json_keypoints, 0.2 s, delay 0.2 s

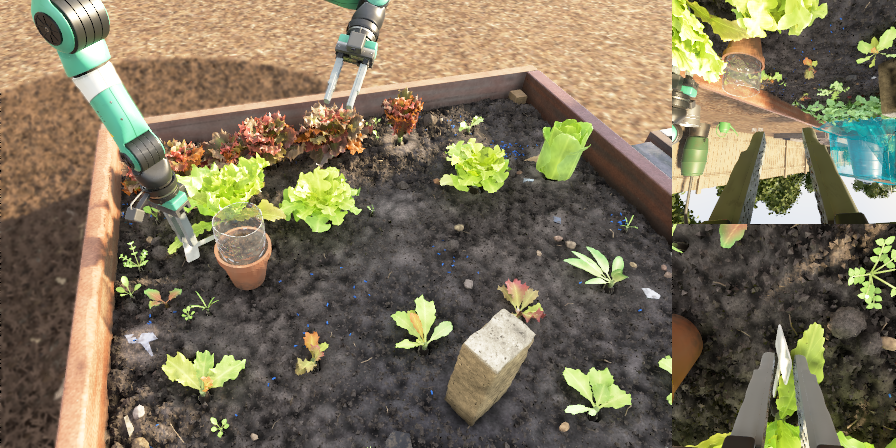R 86 -178 233, 9 8 -99, -100 4 -8, 18. L 313 106 495, 12 -86 -50, 97 21 -13, 36. Base. Camera 719 -665 1000, -34 63 -70, 88 47 0
{"right": {"points": [75.3, -187.5, 352.4, 105.0, -178.3, 234.9, 66.7, -176.8, 231.7]}, "left": {"points": [298.5, 209.2, 555.0, 340.2, 112.2, 491.5, 285.9, 100.3, 498.6]}, "base": [0.0, 0.0, 0.000]}

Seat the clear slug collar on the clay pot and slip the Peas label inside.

{"right": {"points": [75.6, -187.4, 352.4, 102.9, -178.1, 234.7, 69.0, -176.9, 231.9]}, "left": {"points": [298.5, 209.3, 554.9, 340.2, 112.2, 491.5, 285.9, 100.4, 498.7]}, "base": [-0.1, 0.1, 0.000]}
